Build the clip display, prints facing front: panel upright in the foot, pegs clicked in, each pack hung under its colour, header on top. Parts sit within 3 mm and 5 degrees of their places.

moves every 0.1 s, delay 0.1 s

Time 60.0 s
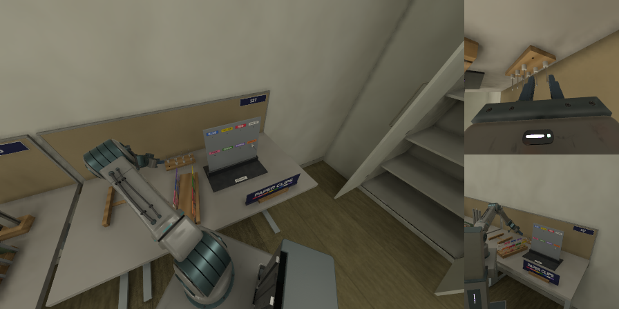C542 R387675428528568568408499539028e410578333 E431543

R501502502
hold
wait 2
R500503504500499500497
R501507508500499500496
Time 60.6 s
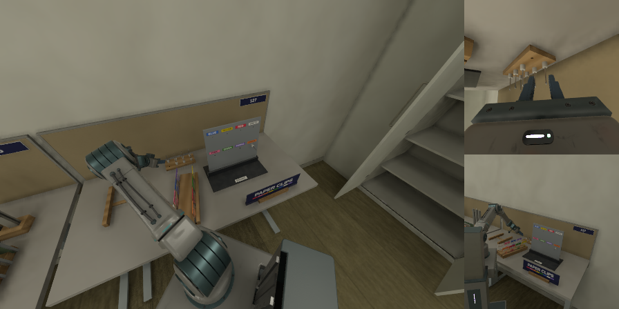C542 R387676430528567569407500537028e409580334 E431543

R502513514
R502517518500500500497
R503519519
R503517518
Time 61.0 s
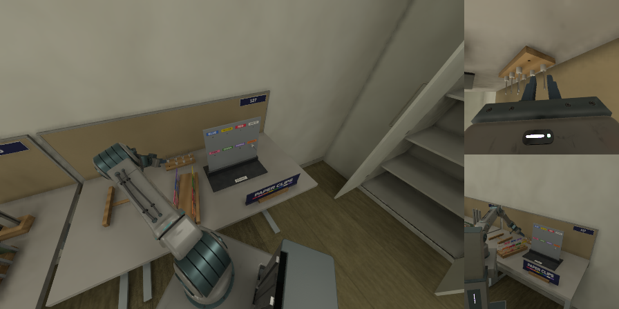C542 R388681435527567569407500537021e410585338 E431543

R503514515
R503511512
R502508508
R502505505
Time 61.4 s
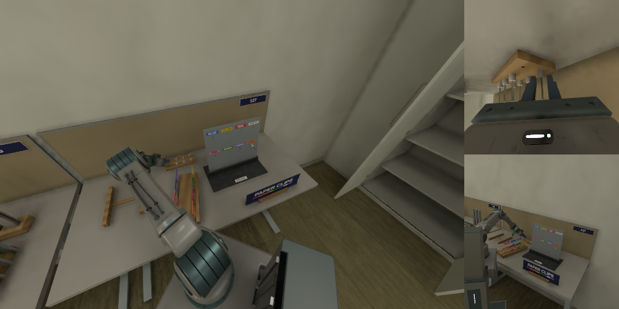C542 R389687441527567569407500537021e411594342 E431543

R501502502
hold
R500500500501500500497
R500500500501500500496
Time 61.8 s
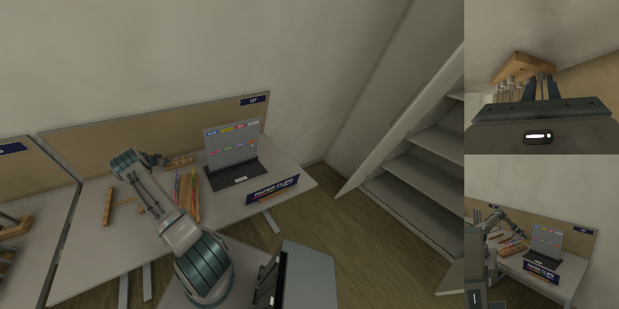C542 R390689443527567569407500537021e411595343 E431543

R500500500500500500500
R500499500500500500497
hold
R500500500500500500497
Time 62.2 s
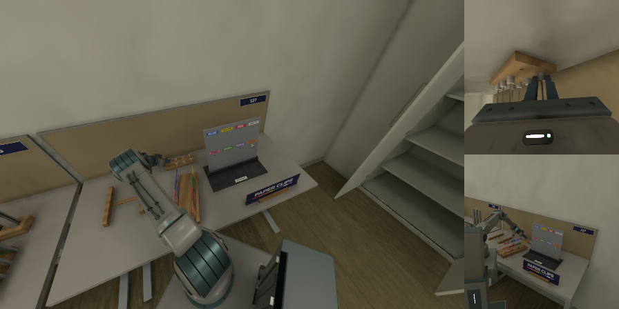C542 R390689443527567569407500537015e411595343 E431543

hold
hold
R500499500500500500496
R500496500500500500509
R500493500
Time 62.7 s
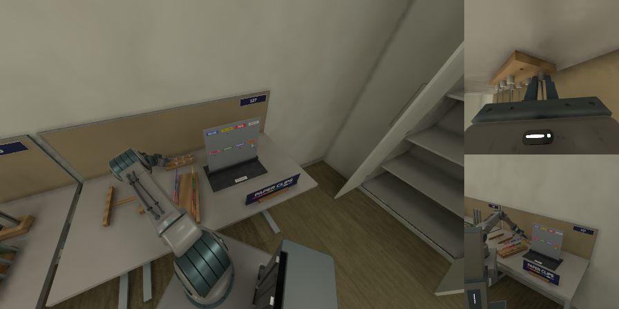C542 R390688443527567569407500537015e411595343 E431543

R500491500
R500491500
hold
hold
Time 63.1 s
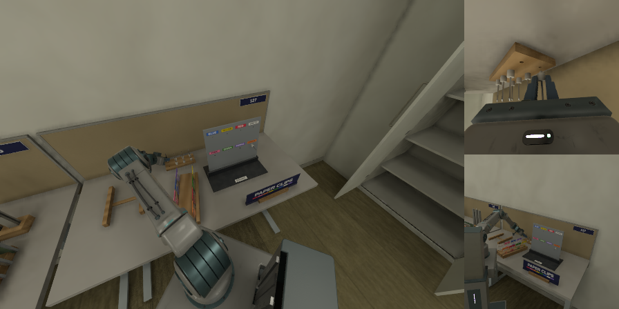C542 R389685443527567569407500537015e412593343 E431543

hold
hold
R500490499500502501490
R501480497499504504500
R505470493499508508500
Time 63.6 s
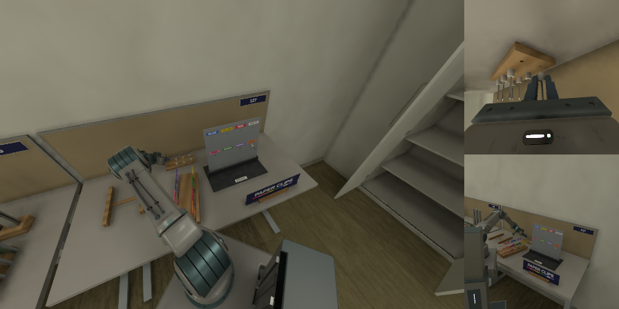C542 R390684443528567569407499538015e412592343 E431543

R511466487498511511500
R516465480498514512500
R521466475497515513500
R525468472497515513500
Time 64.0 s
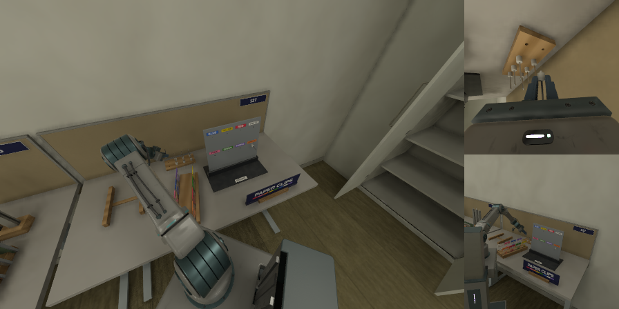C542 R393670438527572564415487551014e416577340 E431543

R529470470496515512500
R533473469496516512500
R535476469496516512500
R537478469496515512500
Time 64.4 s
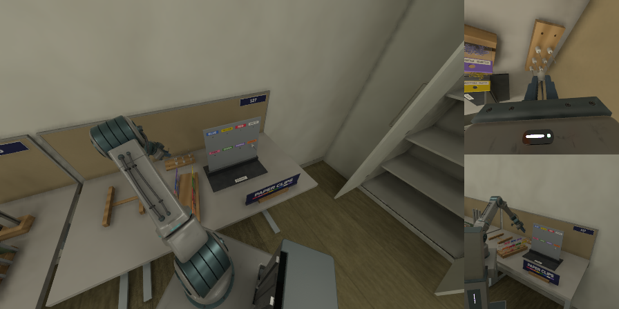C542 R405657425526580555432475569014e426557333 E431543

R539479470496515512500
R540481473497516512500
R541483475497516512500
R542484478497515512500
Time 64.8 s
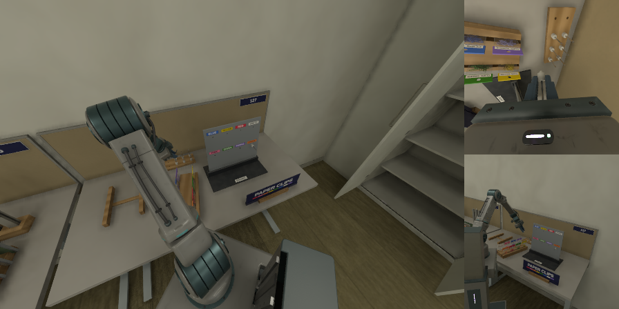C542 R418649414523585547451469581014e439542325 E431543

R544485481497515512500
R545486484497515512500
R545488486498516512500
R545489489499516512500
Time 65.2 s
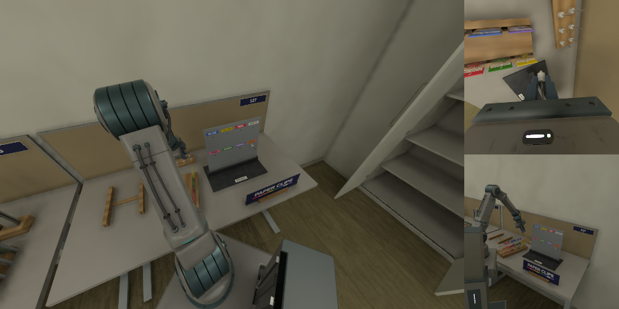C542 R436642405517590539476465591014e454532318 E431543

R546489492499515512500
R547489496499515512500
R547490499499515513500
R547491502500515513500
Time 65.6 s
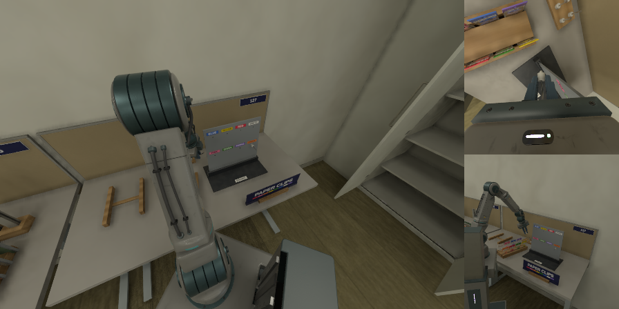C542 R458637400507593535507465593014e467527313 E431543

R548492504501515512500
R547492507501515512500
R547492511501515513500
R548492513502514513500
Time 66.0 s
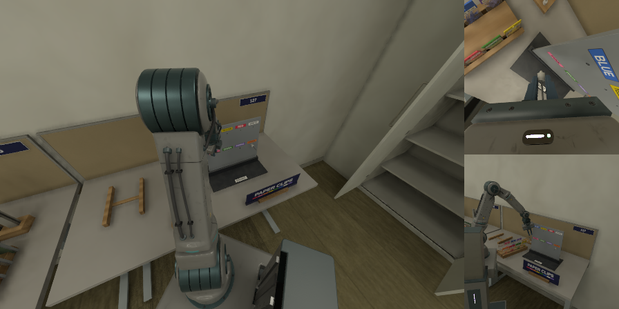C542 R478633402498593535534467588014e478525311 E431543

R548492515503514513500
R547492517503515513500
R547493520503515513500
R547493522503514513500
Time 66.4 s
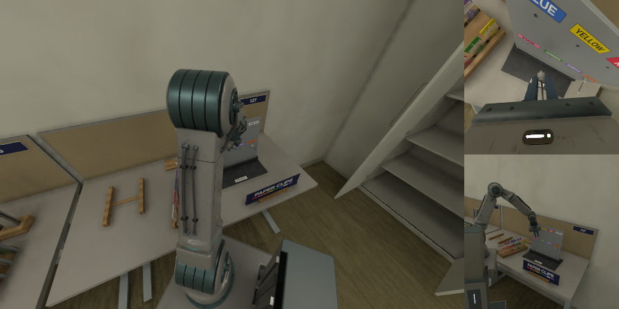C542 R496630407490591539555472579014e487527314 E431543

R546493523504514513500
R545493524504514513500
R543494525504514513500
R540494526504514513500
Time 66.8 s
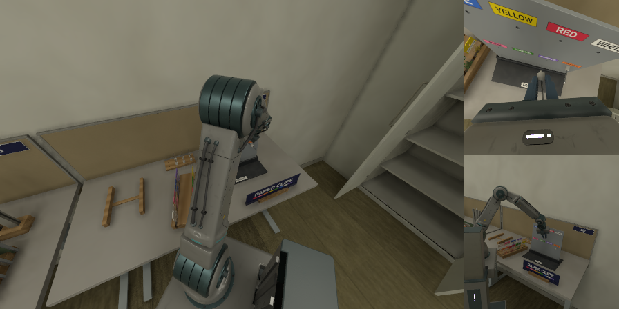C542 R516627415481586547574481564014e498531320 E431543

R536494527504514513500
R528494524504513512500
R519496521503511511500
R507498517502507507500
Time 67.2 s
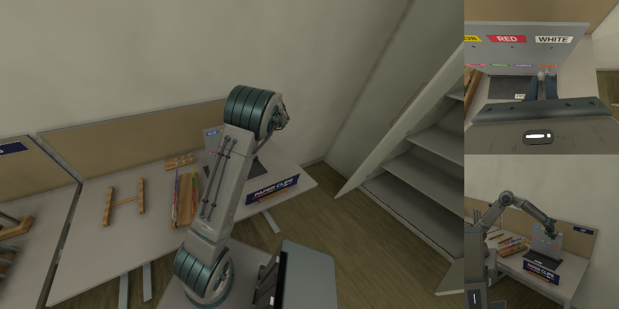C542 R534625427476578557589495545014e508538327 E431543

R498499514501503503500
R496499509
hold
hold
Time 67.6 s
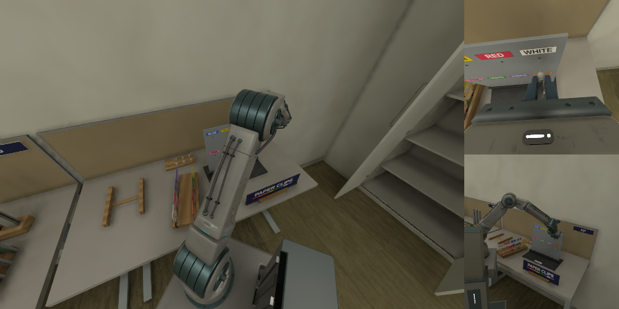C542 R536624433474576560592501539014e510541330 E431543

hold
hold
R498499503499500500500
R496497507
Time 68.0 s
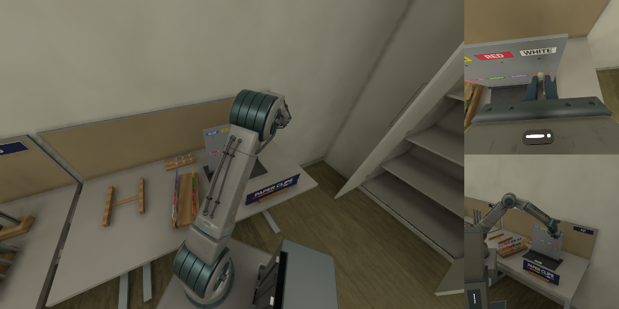C542 R536624433474576560592501539014e510541330 E431543

R495496510499500499500
R496496510499500499500
R496497508
R497498507
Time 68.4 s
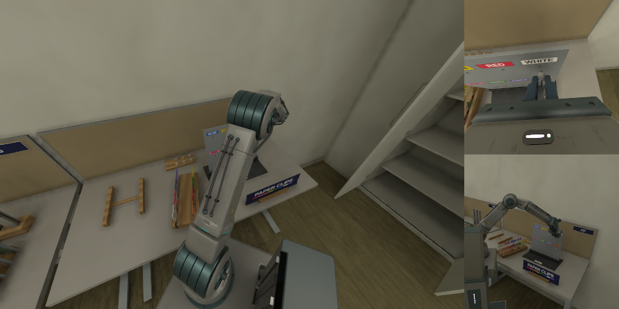C542 R534622437475577559592501539014e509542332 E431543

R498500504
R498500503
R497500505
R495500507
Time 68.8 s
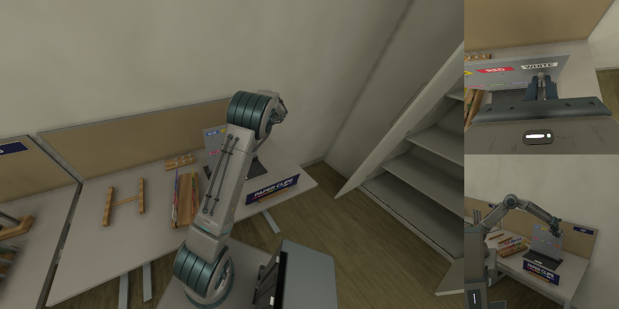C542 R533622439475577559592501539014e508543334 E431543

R495500507
R495501508
hold
hold
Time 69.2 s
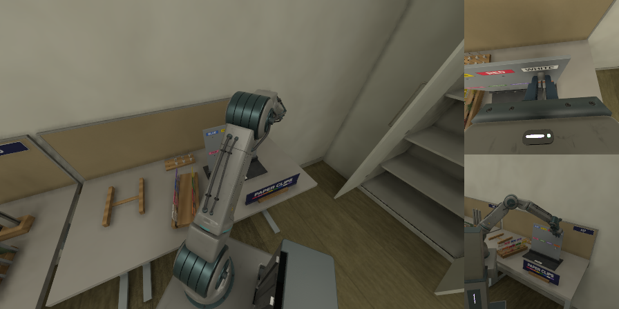C542 R532622441475577558592501539014e508544335 E431543

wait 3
R498501504
R498500503
R499500502
R499500501501500500514
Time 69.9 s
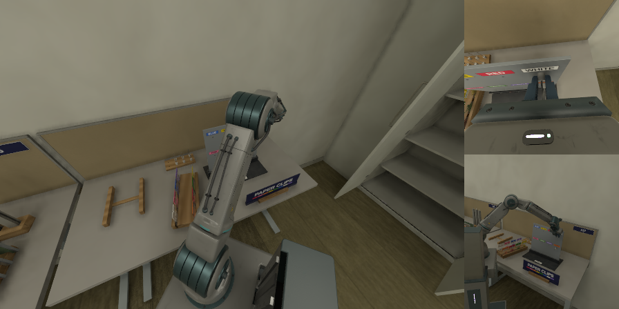C542 R532622441475577558592501539014e508544335 E431543

R499500501
hold
R502500499
hold
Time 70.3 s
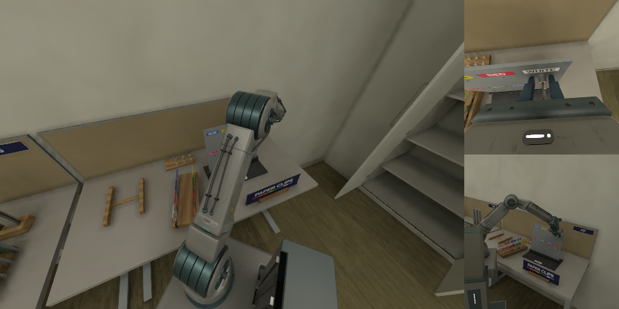C542 R532622441475577559592500539028e508543334 E431543

hold
R500500500
hold
hold
R504494490
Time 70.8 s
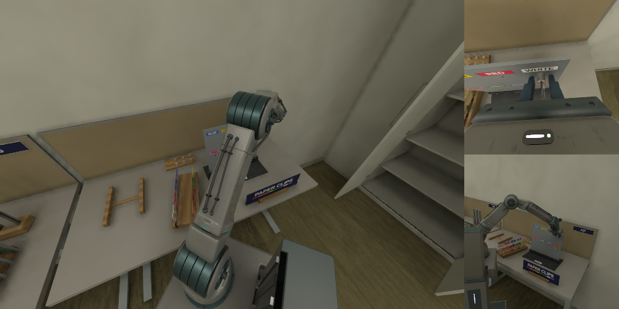C542 R533622440475577559592500539028e508544334 E431543

R508489480
R510486473499499499500
R509486473499497497500
R500489474498493492500
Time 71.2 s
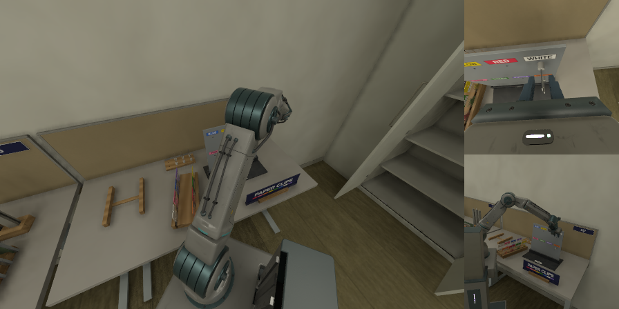C542 R536618432475577558592499540028e508540330 E431543

R489493472498490488500
R476496471497488486500
R467498470495487485500
R460501472495487485500
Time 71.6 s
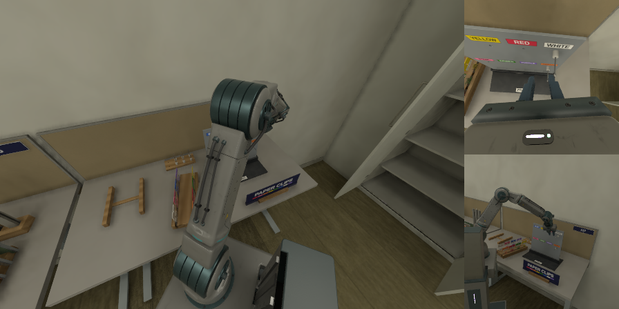C542 R531615422480582553585488551028e502533321 E431543

R454503473495487485500
R451505474495487485500
R449506476494487486500
R448508479494487486500
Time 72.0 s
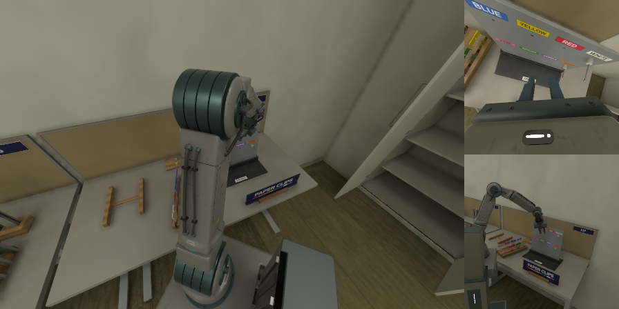C542 R510616410491590543567474569028e489526311 E431543

R448510481495487486500
R448511483496486486500
R449512485496486487500
R449513489496485487500
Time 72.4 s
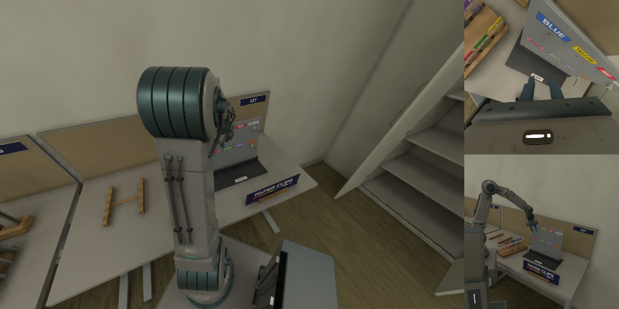C542 R487621402502593536546468583028e480523305 E431543

R449515492496485487500
R450517494496485487500
R451518496497485487500
R452519499498485487500
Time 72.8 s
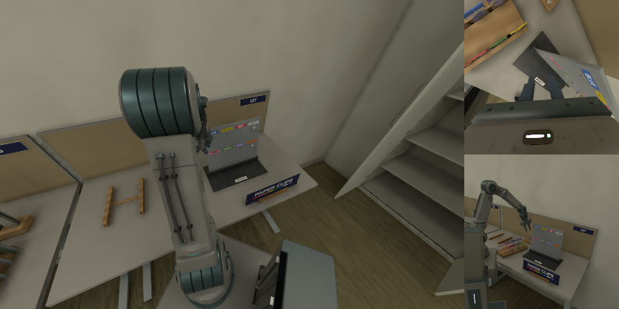C542 R466627399512594532520466592028e473524307 E431543

R452520502499485487500e477510521
R453521504499485487500
R454523506499484487500
R454524508499484487500
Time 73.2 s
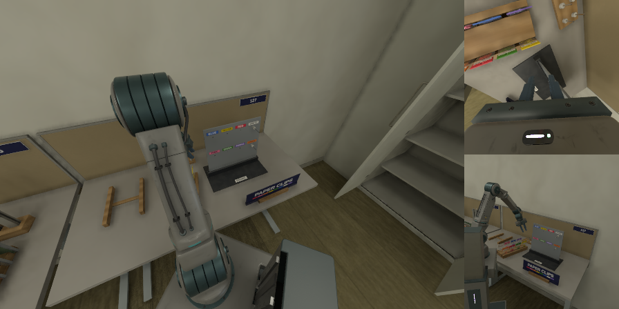C542 R445636400523592533493467594028e463528315 E431543

R455525511499484487500
R456527513500485488500
R457528515501485488500
R458529517501485487500
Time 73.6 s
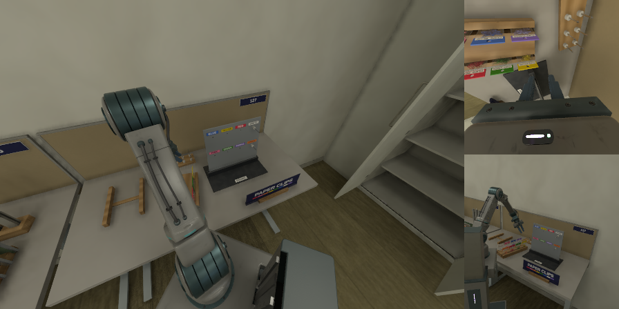C542 R426647405531587538466473590028e448538326 E431543

R459530518501485487500
R461531520501485487500
R464531522502485486500
R468532524502485486500
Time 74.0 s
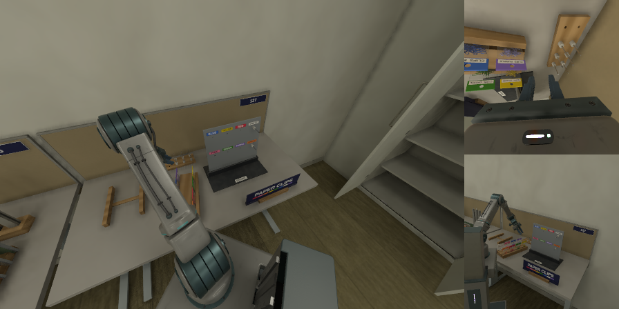C542 R410660413538580546443481580028e431553334 E431543

R472532525502485486500
R480530525501486487500
R487527523501488488500
R495520519501491491500
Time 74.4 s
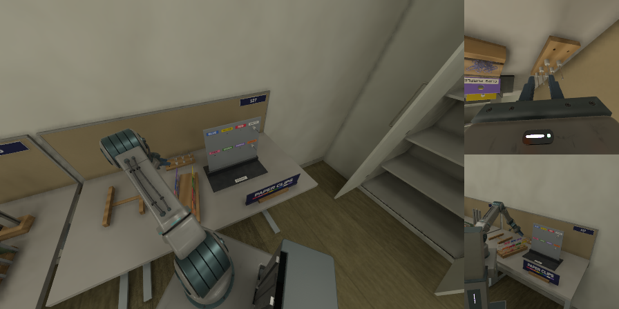C542 R399674424543571556425494566028e419573340 E431543

R500513513500494494500
R502505507500496497500
hold
hold
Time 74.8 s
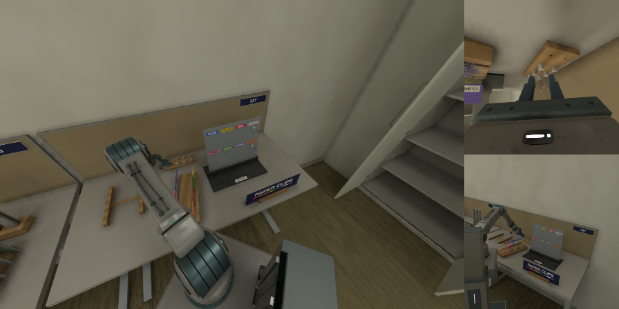C542 R399678428544567559420500560028e416582342 E431543

hold
hold
R503504504500500500497
R506509508500500500496
R510515514
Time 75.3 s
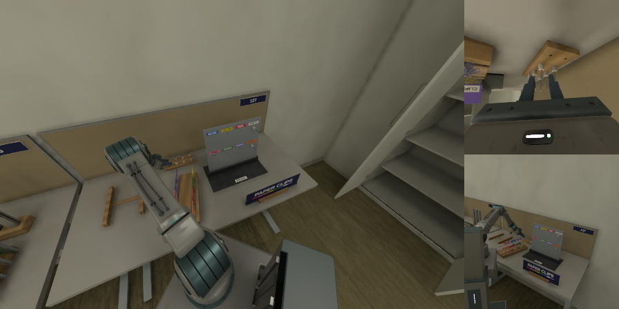C542 R399678429544567560419500559027e416582342 E431543

R512517517500500500497
R512516516
R509513512
R506509508
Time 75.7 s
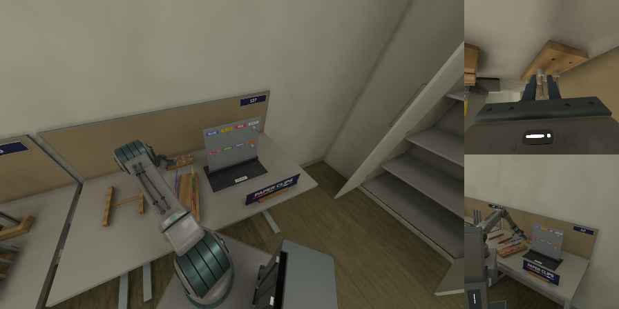C542 R404686435544567560420500559021e417588346 E431543

R504506506
R502503503
R501501501
hold
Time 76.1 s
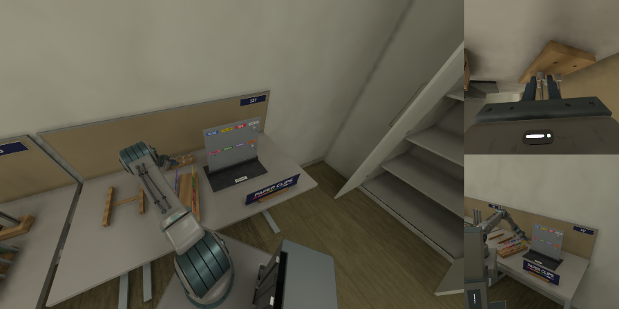C542 R406688438544567560420500559021e418591348 E431543

R500500499500500500497
R500500500500500500496
hold
R500500500500500500497
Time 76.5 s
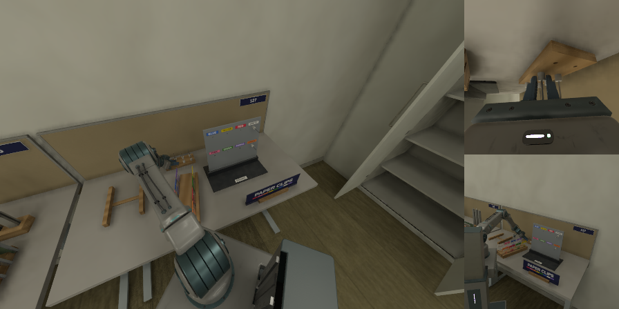C542 R406689438544567560420500559017e418591348 E431543

hold
hold
R500498500
R500495500
R500491500
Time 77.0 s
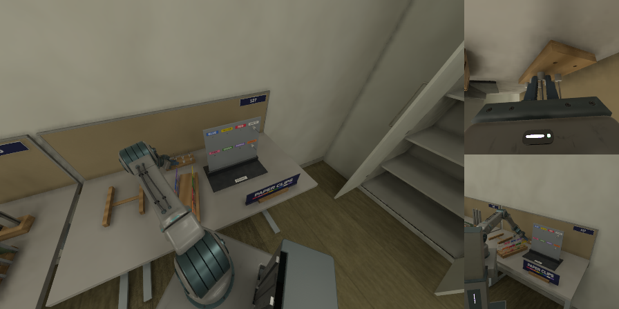C542 R406688438544567560419500559015e418591348 E431543

R500491499
R500493500
R500496500
hold
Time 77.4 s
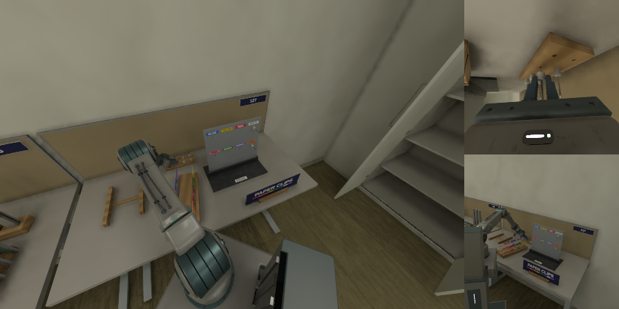C542 R406685438544567560419500559015e418588348 E431543

hold
hold
R501492499500502501492
R503484497500504503492e508486501
